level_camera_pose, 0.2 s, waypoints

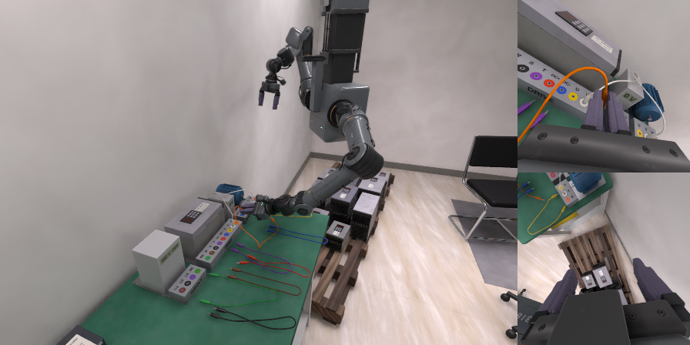R 42 334 1510, -17 98 -8, -74 -7 67, 94. L -83 675 989, -87 34 37, 23 -38 89, 10. Base. Camera 817, -1 45 90, 100 2 0
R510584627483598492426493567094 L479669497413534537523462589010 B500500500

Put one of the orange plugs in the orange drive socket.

R510583628 L473673504410522538536487592000
